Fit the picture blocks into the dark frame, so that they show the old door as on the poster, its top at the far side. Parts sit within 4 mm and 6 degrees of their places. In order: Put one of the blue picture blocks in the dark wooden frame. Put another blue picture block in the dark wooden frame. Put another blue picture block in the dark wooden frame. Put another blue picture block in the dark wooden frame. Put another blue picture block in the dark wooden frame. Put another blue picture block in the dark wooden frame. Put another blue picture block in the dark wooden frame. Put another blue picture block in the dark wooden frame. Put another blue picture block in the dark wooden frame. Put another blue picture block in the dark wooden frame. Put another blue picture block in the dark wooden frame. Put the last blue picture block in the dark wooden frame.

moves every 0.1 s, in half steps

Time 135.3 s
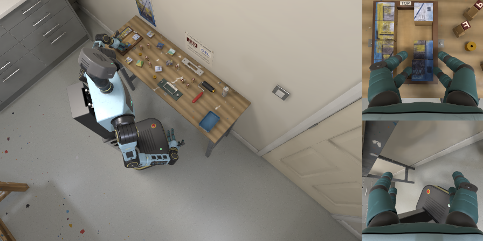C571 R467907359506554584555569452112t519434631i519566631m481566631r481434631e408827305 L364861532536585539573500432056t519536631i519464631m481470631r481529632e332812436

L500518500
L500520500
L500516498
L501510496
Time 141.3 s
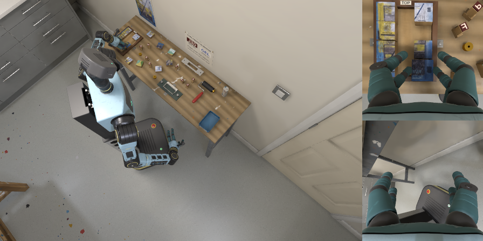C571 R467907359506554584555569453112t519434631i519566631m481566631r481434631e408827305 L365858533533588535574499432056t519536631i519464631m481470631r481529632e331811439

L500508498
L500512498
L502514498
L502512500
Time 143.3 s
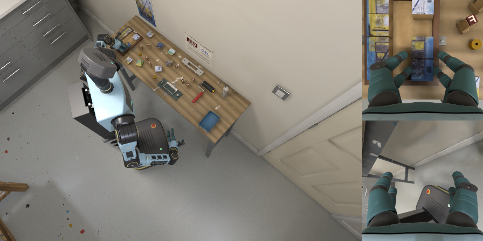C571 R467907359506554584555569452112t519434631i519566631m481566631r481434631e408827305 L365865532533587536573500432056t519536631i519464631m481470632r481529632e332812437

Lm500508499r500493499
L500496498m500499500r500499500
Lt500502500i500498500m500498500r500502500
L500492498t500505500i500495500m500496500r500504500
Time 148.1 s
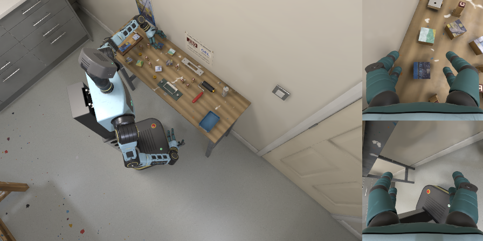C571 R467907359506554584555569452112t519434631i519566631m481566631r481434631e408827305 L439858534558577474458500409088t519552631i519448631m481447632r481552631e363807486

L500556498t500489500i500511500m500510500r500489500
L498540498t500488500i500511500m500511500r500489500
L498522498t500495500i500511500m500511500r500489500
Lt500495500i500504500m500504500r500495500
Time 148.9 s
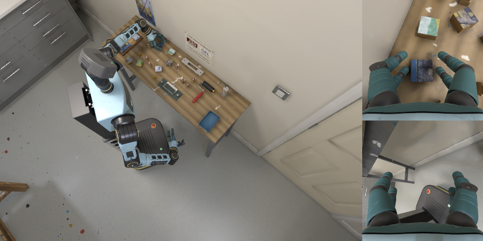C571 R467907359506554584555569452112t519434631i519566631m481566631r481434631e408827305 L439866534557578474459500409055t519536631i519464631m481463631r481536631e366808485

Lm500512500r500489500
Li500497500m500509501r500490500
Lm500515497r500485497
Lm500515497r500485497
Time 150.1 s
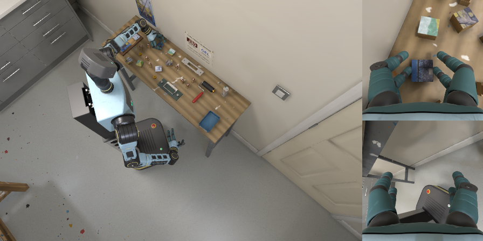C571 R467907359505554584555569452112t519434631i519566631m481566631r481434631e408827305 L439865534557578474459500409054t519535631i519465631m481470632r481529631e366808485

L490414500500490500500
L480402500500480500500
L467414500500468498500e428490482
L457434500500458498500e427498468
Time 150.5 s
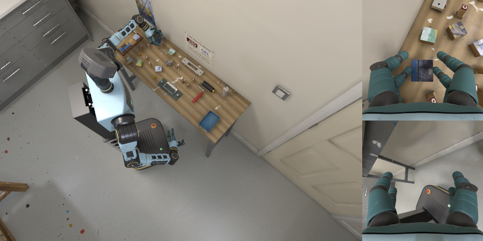C571 R468907359505554584555569452112t519434631i519566631m481566631r481434631e408827305 L437852534559578479467500406054t519535631i519465631m481470632r481529631e358806485

L451460501500452498500
L449476502500450500500
L446488504500450500500
L446494504500448500500
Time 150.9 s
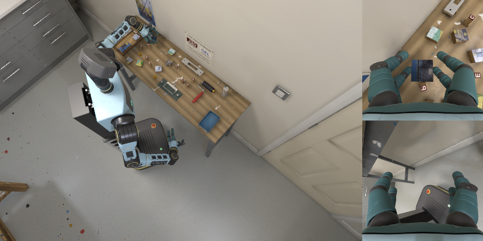C571 R467907359506554584555569453112t519434631i519566631m481566631r481434631e408827306 L429847535563578495492500400054t519535631i519465631m481470632r481529631e348808477

L446498504500448500500
L447500502500448500500
L447500502500448500500
L447498502500450500500
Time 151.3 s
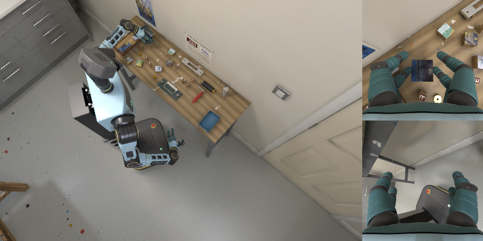C571 R467907359506554584555569452112t519434631i519566631m481566631r481434631e408827306 L421847536561578513521500402054t519535631i519465631m481470632r481529631e342810468

L446498504500450500500
L446498504500450500500
L446500504500448500500
L448498504500448500500
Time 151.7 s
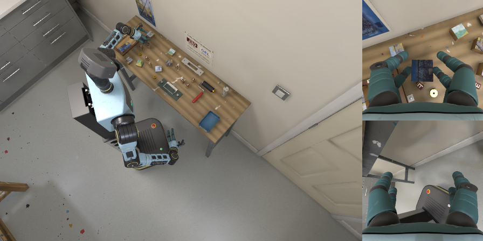C571 R467907359506554584555569452112t519434631i519566631m481566631r481434631e408827306 L412847537556578529546500411054t519535631i519465631m481470632r481529631e338813459

L449498502502448500500
L449500502502448500500
L449500502500448500500
L448500504500448500500
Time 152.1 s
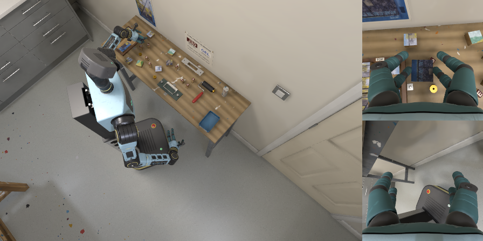C571 R467907359506554584555569452112t519434631i519566631m481566631r481434631e408827305 L404847538545578544569500428054t519535631i519465631m481470632r481529631e338815451

L448498504500450500500
L448498504500450502500e511516463
L447498502500448502500e515516466
L449498502500448502500
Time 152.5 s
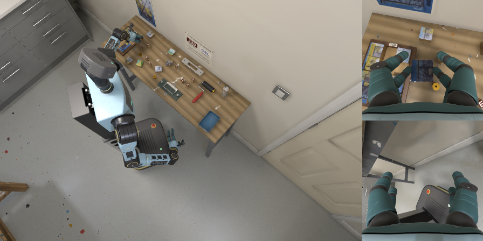C571 R467907359506554584555569452112t519434631i519566631m481566631r481434631e408827305 L395847539532578554586500450054t519535631i519465631m481470632r481529631e340818445

L447500502500448500500
L449500502502448500500
L447500502502448500500
L447500502502448502500
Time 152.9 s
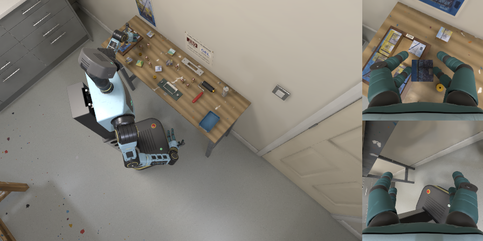C571 R467907359506554584555569452112t519434631i519566631m481566631r481434631e408827305 L387847540515578561597500476054t519535631i519465631m481470632r481529631e344821440

L447498502500448502500e529516489
L447498502500448502500
L445500502500448500500
L445500502500448500500
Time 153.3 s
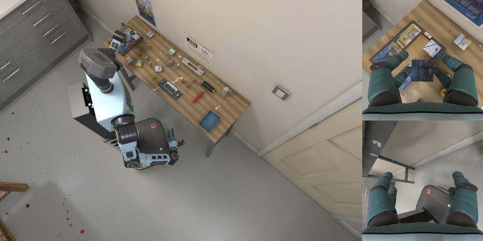C571 R467907359506554584555569452112t519434631i519566631m481566631r481434631e408827306 L378847541497578563600500504054t519535631i519465631m481470632r481529631e349824438

L445500502500448500500
L445498500500448500500
L443500499500448502500e526512511
L443500499500448502500e524510515
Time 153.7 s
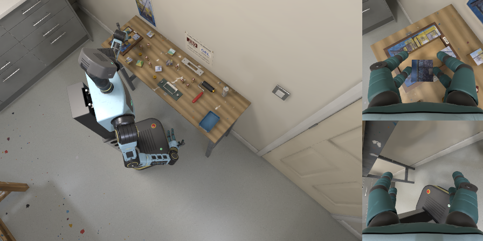C571 R467907359506554584555569452112t519434631i519566631m481566631r481434631e408827306 L368847541480578560595500531054t519535631i519465631m481470632r481529631e354826439

L443500499500448502500
L443500499500448500500
L441506499500448500500
L443516499500450500500
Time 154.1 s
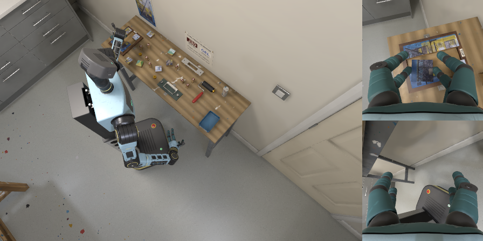C571 R467907359506554584555569452112t519434631i519566631m481566631r481434631e408827305 L359847540465578552583500556054t519535631i519465631m481470632r481529631e358827442

L451536499500456502500e520504514
L462550499500466502500
L476548499500478502500
L488536498
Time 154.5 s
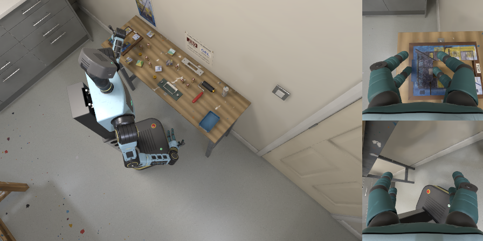C571 R467907359506554584555569452112t519434631i519566631m481566631r481434631e408827305 L352854540454578543569501572054t519535631i519465631m481470632r481529631e361828444

L496522497
L500512498
hold
hold
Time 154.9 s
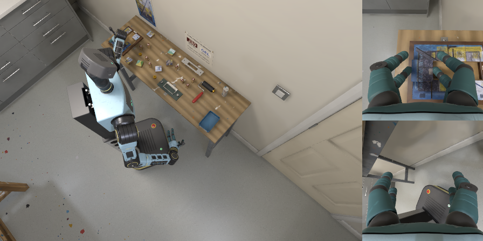C571 R467907359506554584555569452112t519434631i519566631m481566631r481434631e408827305 L352857540453578542568501574054t519535631i519465631m481470632r481529631e362828444

hold
hold
hold
hold
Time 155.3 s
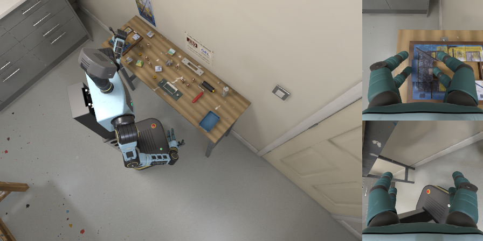C571 R467907359506554584555569452112t519434631i519566631m481566631r481434631e408827305 L352857540453578542568501574054t519535631i519465631m481470632r481529631e362828443

hold
hold
hold
L500500500
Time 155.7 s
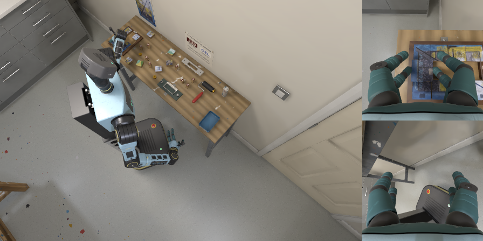C571 R467907359506554584555569452112t519434631i519566631m481566631r481434631e408827305 L352857540453578542568501574054t519535631i519465631m481470632r481529631e362828444

hold
hold
hold
L500504500
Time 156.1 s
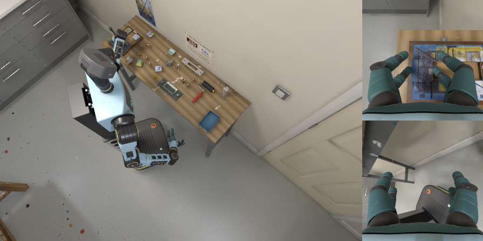C571 R467907359506554584555569452112t519434631i519566631m481566631r481434631e408827305 L352857540453578542568501574054t519535631i519465631m481470632r481529631e362828444

L500510498
L500516498
L498520498502500500500
L498524500
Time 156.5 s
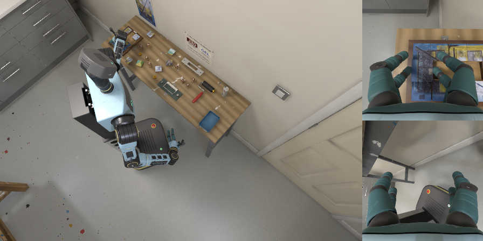C571 R467907359506554584555569452112t519434631i519566631m481566631r481434631e408827305 L352859540453578542568501574054t519535631i519465631m481470632r481529631e363828443

L498524500
L500524500
L500522498500500498500
hold
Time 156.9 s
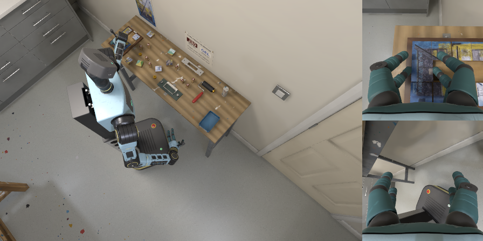C571 R467907359506554584555569452112t519434631i519566631m481566631r481434631e408827305 L352863541453577543568500574054t519535631i519465631m481470632r481529631e363828442

L499508496
hold
L497500495
hold
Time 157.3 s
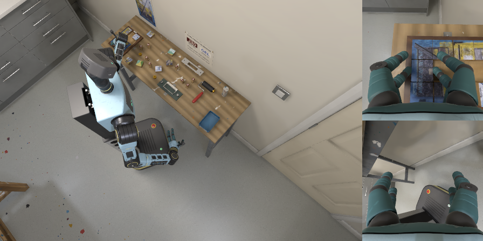C571 R467907359506554584555569452112t519434631i519566631m481566631r481434631e408827305 L351864540454578543568500574054t519535631i519465631m481470632r481529631e363828442

hold
hold
hold
hold
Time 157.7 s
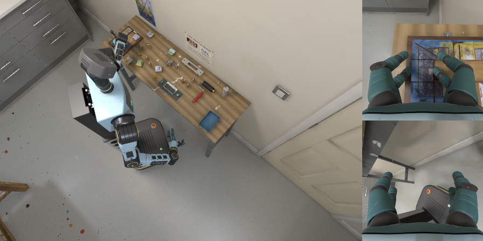C571 R467907359506554584555569452112t519434631i519566631m481566631r481434631e408827305 L351864540454578543568500574054t519535631i519465631m481470632r481529631e363828442

hold
hold
Lm500507499r500493499
Lm500501500r500501500
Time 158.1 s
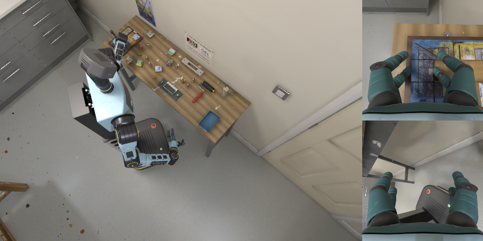C571 R467907359506554584555569452112t519434631i519566631m481566631r481434631e408827305 L351864540454578543568500574054t519535631i519465631m481470632r481529631e363828442

L498496498t500502500i500498500m500498500r500502500
L498494498t500505500i500495500m500496500r500504500
L500486498t500511500i500489500m500485499r500514499e491498502
L500476500t500521500i500478500m500474499r500526499
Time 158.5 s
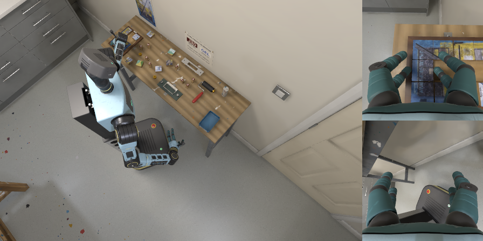C571 R467907359506554584555569452112t519434631i519566631m481566631r481434631e408827305 L351863540454578543568500574063t519540631i519461631m481465632r481534632e363828442

L502452500t500522500i500475500m500471499r500529499
L506430499500504500500t500517500i500482500
L527418497500516500500m500489499
L548420495500528500500r500504500e485496501
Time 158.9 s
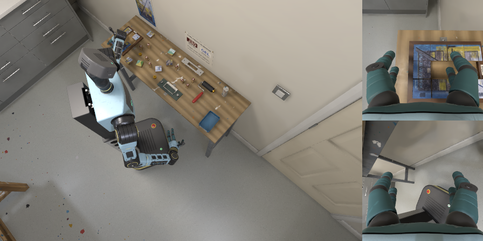C571 R467907359506554584555569452112t519434631i519566631m481566631r481434631e408827305 L352855540455578544569500572108t519562631i519438631m481438631r481562631e362828443

L567438490500540500500
L574460486500546500500
L577480480500550500500
L576492474500552500500
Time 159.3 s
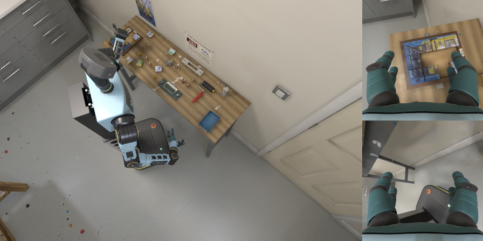C571 R467907359506554584555569452112t519434631i519566631m481566631r481434631e408827305 L363847539465577553584500555110t519563631i519437631m481437631r481563631e359828441

L577498470500552500500e473492462
L577498468500552500500
L578500466500552498500
L578500464500552498500
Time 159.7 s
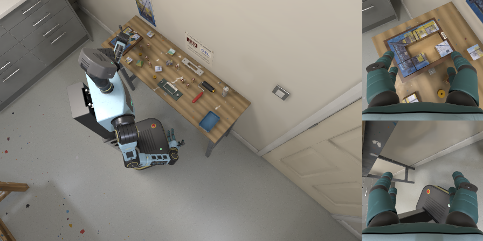C571 R467907359506554584555569453112t519434631i519566631m481566631r481434631e408827305 L376846534481577561596500529110t519563631i519437631m481437631r481563631e355826435

L580500464500552498500
L581500462500552500500e471488482
L581500462498552500500
L583500461498554500500
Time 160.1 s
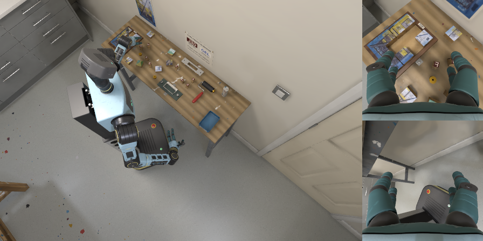C571 R467907359506554584555569453112t519434631i519566631m481566631r481434631e408827305 L389846529499577564600500502110t519563631i519437631m481437631r481563631e352825431

L583500459498554498500
L583500459500554498500
L584500457500552498500e474486507
L582500457500552500500
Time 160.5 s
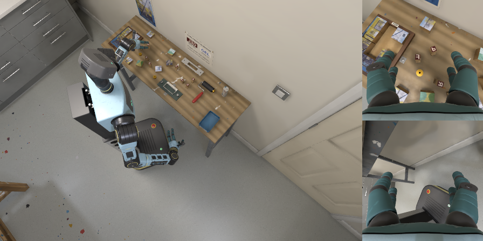C571 R467907359506554584555569453112t519434631i519566631m481566631r481434631e408827305 L403846522517577561596500473110t519563631i519437631m481437631r481563631e348823431

L580500456498552500500
L576500455498552500500
L572500453498552498500
L570500452500554498500
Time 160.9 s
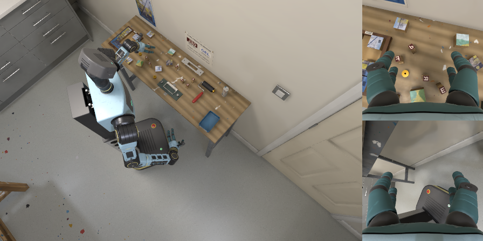C571 R467907359506554584555569453112t519434631i519566631m481566631r481434631e408827305 L416846515533578554585500448110t519563631i519437631m481437631r481563631e345821434

L567500450500554498500e474484530
L563500449500554498500e475484536
L559500446498552500500e476484538
L555500445498552500500e480484539
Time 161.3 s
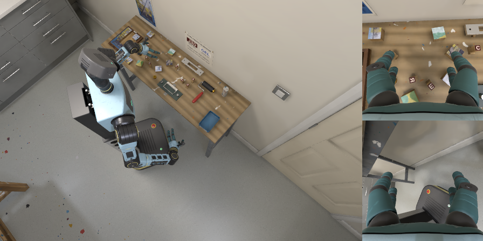C571 R467907359506554584555569453112t519434631i519566631m481566631r481434631e408827305 L426846507547577543567500426110t519563631i519437631m481437631r481563631e341819438

L549500444500552500500e482484539
L544500441500552500500e480482539
L534500437500552500500
L527502434498554500500
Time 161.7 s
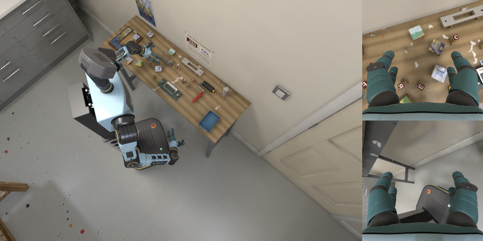C571 R467907359506554584555569453112t519434631i519566631m481566631r481434631e408827305 L434846498556578528544501410110t519563631i519437631m481437631r481563631e338817444

L519506432498554500500
L515512434498552500500
L513526441498546500500
L511538453500536500500
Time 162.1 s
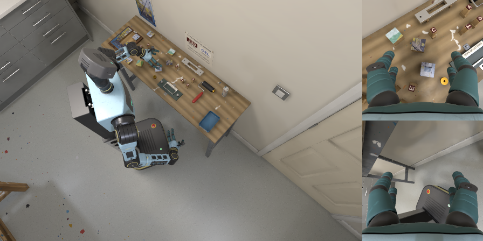C571 R467907359506554584555569453112t519434631i519566631m481566631r481434631e408827305 L437848487562578511517500402110t519563631i519437631m481437631r481563631e334813448

L510534469500524500500
hold
hold
hold
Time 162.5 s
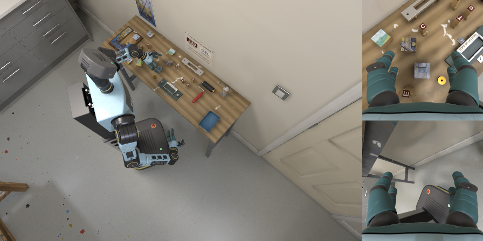C571 R467907359506554584555569453112t519434631i519566631m481566631r481434631e408827305 L438852483563578504507500400109t519563631i519437631m481437631r481563631e334812450

hold
hold
hold
L498524502t500489500i500511500m500512500r500488500
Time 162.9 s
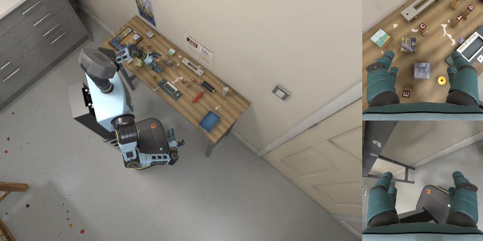C571 R467907359506554584555569453112t519434631i519566631m481566631r481434631e408827305 L438852483563578504507500400110t519563631i519437631m481437631r481563631e334812450

L498548502
L498566502t500490500i500511500m500512500r500489500
L498570502t500490499i500510499m500511499r500490499
L498558500t500490500i500510500m500512500r500489500
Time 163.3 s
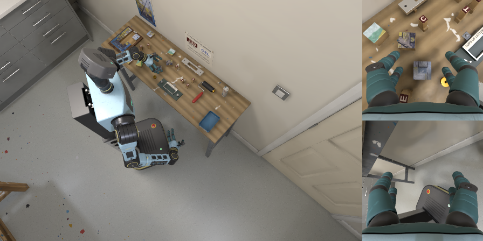C571 R467907359506554584555569452112t519434631i519566631m481566631r481434631e408827305 L438860484563578504507500400085t519550632i519449632m481450631r481550631e335813449

L498542500t500490500i500511500m500512500r500489500
Lt500490500i500511500m500506500r500490500
L500510500t500496500i500504500m500505500r500495500
Lt500496500i500504500m500504500r500496500
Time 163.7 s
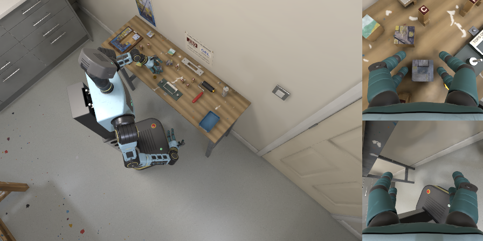C571 R467907359506554584555569453112t519434631i519566631m481566631r481434631e408827305 L438866484563578504507500400062t519539631i519461631m481460631r481539631e335814448

Li500504500m500506500r500495500
Lt500492499i500512499m500513499r500488499
Lt500497500i500504500m500504500r500496500
Lt500499500m500510501r500489500
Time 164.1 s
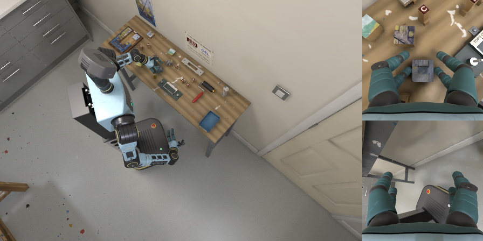C571 R467907359506554584555569453112t519434631i519566631m481566631r481434631e408827305 L438866484563578504507500400049t519533631i519468631m481469631r481532631e336814448

Lt500502500i500498500m500511500r500490500
Lm500515497r500497500
Lm500515497r500491501
Lr500485497
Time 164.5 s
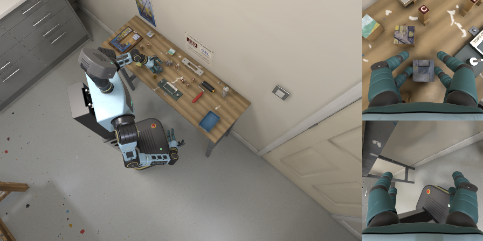C571 R467907359506554584555569453112t519434631i519566631m481566631r481434631e408827305 L438866484563578504507500400053t519535631i519466631m481473631r481533632e336814448

Lm500511498r500482497
hold
Lr500484496
hold
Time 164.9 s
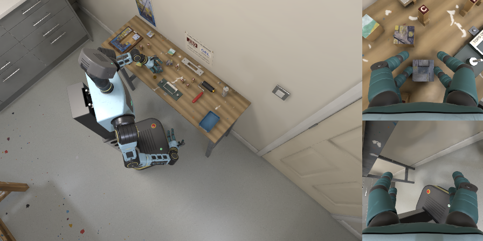C571 R467907359506554584555569453112t519434631i519566631m481566631r481434631e408827305 L438866484563578504507500400053t519535631i519466631m481472632r481531632e336814448

Lm500513497
Lr500486497
hold
hold
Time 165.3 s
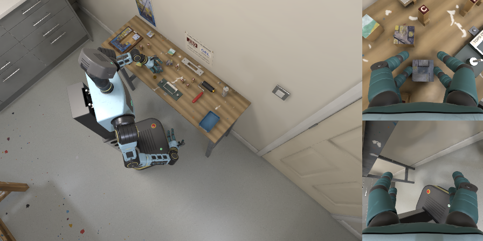C571 R467907359506554584555569453112t519434631i519566631m481566631r481434631e408827305 L438866484563578504507500400053t519535631i519466631m481471632r481530632e336814448

L498474500
L500446502
L506420511500494498500
L514408525500488498500
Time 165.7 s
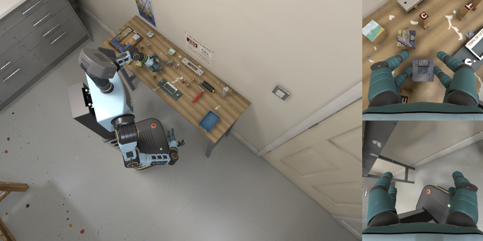C571 R467907359506554584555569453112t519434631i519566631m481566631r481434631e408827305 L438860484563578505507500400053t519535631i519466631m481471632r481530632e335813449

L520414547500474498500
L519428563500464500500e533522519
L506452573500454500500e533524508
L492472574500450500500
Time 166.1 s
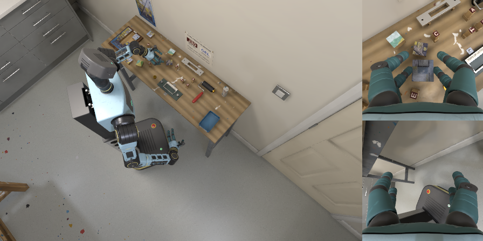C571 R467907359506554584555569453112t519434631i519566631m481566631r481434631e408827305 L441848493561578515523500403053t519535631i519466631m481471632r481530632e339816451

L474486570500450500500
L463494566500448500500
L453498564500448500500
L449500562502448500500
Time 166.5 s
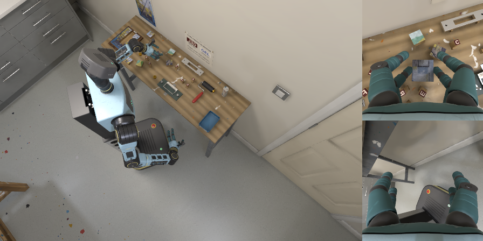C571 R467907359506554584555569452112t519434631i519566631m481566631r481434631e408827305 L436846504555578530549499413053t519535631i519466631m481471632r481530632e342819448

L446500561502448500500
L442500558502448500500
L440500558500448500500
L438500557500448500500e516510479
